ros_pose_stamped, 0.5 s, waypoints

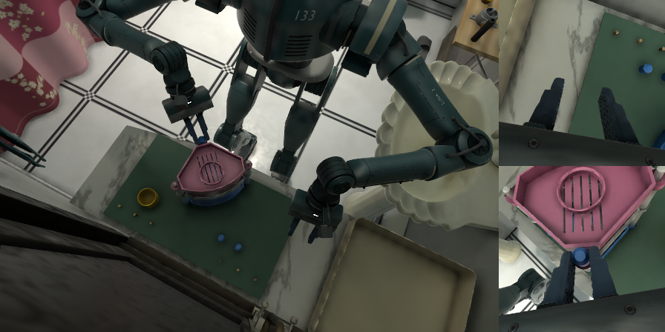R 397 -67 191, 37 49 -79, 80 -60 0, 18. L 497 272 156, 47 4 -88, 9 -100 0, 40. Base. Camera 655 178 899, -33 -13 -94, -45 89 3
right_pose: {position: {x: 0.3965, y: -0.0672, z: 0.1909}, orientation: {x: -0.845, y: -0.425, z: -0.292, w: 0.146}}
right_gripper: {position: 0.0177}
left_pose: {position: {x: 0.4969, y: 0.2721, z: 0.1559}, orientation: {x: -0.969, y: -0.046, z: -0.243, w: 0.010}}
left_gripper: {position: 0.0405}
base: {forward: 0.0000, left: 0.0000, turn_left: 0.000}

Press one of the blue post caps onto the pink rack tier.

right_pose: {position: {x: 0.3965, y: -0.0671, z: 0.1831}, orientation: {x: -0.848, y: -0.425, z: -0.282, w: 0.144}}
right_gripper: {position: 0.0000}
left_pose: {position: {x: 0.4978, y: 0.2721, z: 0.1551}, orientation: {x: -0.969, y: -0.046, z: -0.242, w: 0.010}}
base: {forward: -0.0001, left: 0.0001, turn_left: 0.000}
